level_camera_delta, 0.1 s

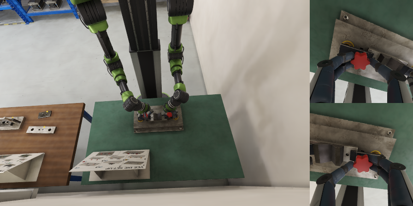R -131 1027 451, -1 100 0, -96 -1 -29, 34, tips 0 -26 145, 12 25 146, -12 26 146. L 45 1028 455, 0 100 0, -95 0 -30, 34, tips 0 26 145, 12 -25 146, -12 -25 146. Base. Camera 1997, -5 88 47, 100 6 0

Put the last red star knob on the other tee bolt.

R498500498500502500485t500513496i500490498m500490497 L502500499500502500485t500488497i500510497m500511497 B500500500
